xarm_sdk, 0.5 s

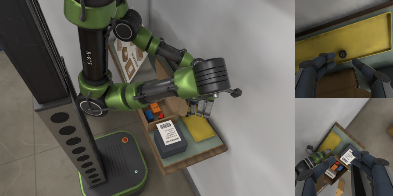R 361 -304 354, 14 0 -99, -70 -71 -10, 39, tips 0 -29 146, 12 28 147, -12 27 147. L 447 -139 85, 0 0 -100, -38 -92 0, 38, tips 0 28 146, 12 -27 147, -12 -27 147. Base. Camera 16 -600 885, 25 58 -77, 93 -37 2
right.set_servo_cartesian([360.8, -303.8, 354.2, -174.3, -5.5, -45.2])
right.set_gripper_position(265)
right.move_thumb(0.0, -28.8, 145.6)
right.move_index(11.5, 27.9, 147.0)
right.move_middle(-11.5, 27.4, 147.0)
left.set_servo_cartesian([447.4, -139.0, 85.3, -179.7, -0.1, -22.4])
left.set_gripper_position(257)
left.move_thumb(0.0, 28.1, 145.5)
left.move_index(11.5, -27.1, 146.8)
left.move_middle(-11.5, -27.0, 146.7)
base.move(0.0, 0.0, 0.0)

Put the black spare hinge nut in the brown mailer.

right.set_servo_cartesian([360.8, -303.9, 354.2, -174.3, -5.5, -45.2])
right.set_gripper_position(267)
right.move_index(11.5, 27.9, 147.3)
right.move_middle(-11.5, 27.7, 147.1)
left.set_servo_cartesian([446.5, -134.2, 44.6, -179.7, -0.2, -22.4])
left.set_gripper_position(258)
left.move_thumb(0.0, 28.4, 145.6)
left.move_index(11.5, -26.9, 147.1)
left.move_middle(-11.5, -27.2, 147.1)
base.move(0.1, 0.1, 0.0)
